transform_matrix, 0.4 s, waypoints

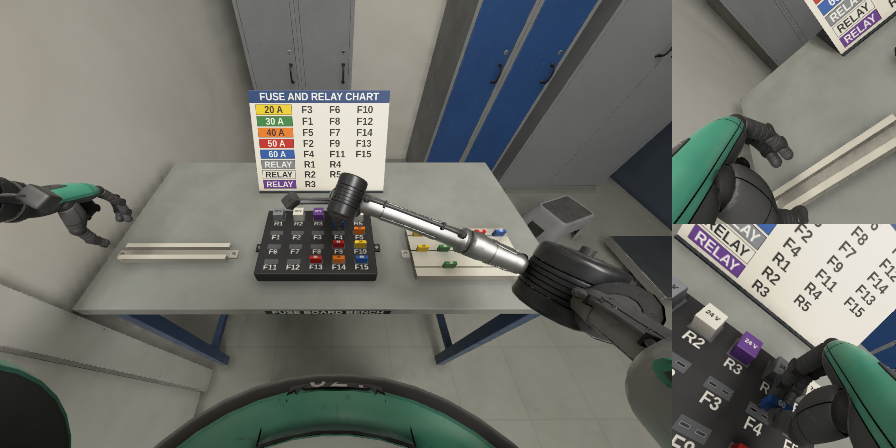R 484 -7 86, 2 -2 -100, 100 1 2, 4, tips 15 38 125, 24 57 126, 7 57 125, -10 43 56, -22 41 51. L 385 448 183, 0 0 -100, -100 1 0, 47, tips 15 -15 124, 24 -78 126, 7 -78 125, -10 -40 66, -22 -39 60. Base. Head 0 49. Camera 90 1 554, 64 0 -77, 0 -100 0
right matrix: -0.007 1.000 0.021 0.484 1.000 0.008 -0.024 -0.007 -0.024 0.021 -0.999 0.086; gripper: 0.004; thumb: 0.015 0.038 0.125; index: 0.024 0.057 0.126; middle: 0.007 0.057 0.125; ring: -0.010 0.043 0.056; little: -0.022 0.041 0.051
left matrix: -0.007 -1.000 0.000 0.385 -1.000 0.007 0.004 0.448 -0.004 0.000 -1.000 0.183; gripper: 0.047; thumb: 0.015 -0.015 0.124; index: 0.024 -0.078 0.126; middle: 0.007 -0.078 0.125; ring: -0.010 -0.040 0.066; little: -0.022 -0.039 0.060
base: 0.000 0.000 0.000
head: 0.001 0.852

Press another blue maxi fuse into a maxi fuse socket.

right matrix: -0.008 1.000 0.024 0.485 1.000 0.008 -0.020 -0.007 -0.020 0.024 -1.000 0.079; gripper: 0.000; thumb: 0.016 0.050 0.120; index: 0.023 0.051 0.123; middle: 0.006 0.050 0.122; ring: -0.010 0.043 0.055; little: -0.021 0.041 0.051
left matrix: -0.007 -1.000 0.001 0.385 -1.000 0.007 0.004 0.447 -0.004 -0.001 -1.000 0.184; index: 0.024 -0.077 0.126; ring: -0.010 -0.040 0.065; little: -0.021 -0.039 0.059
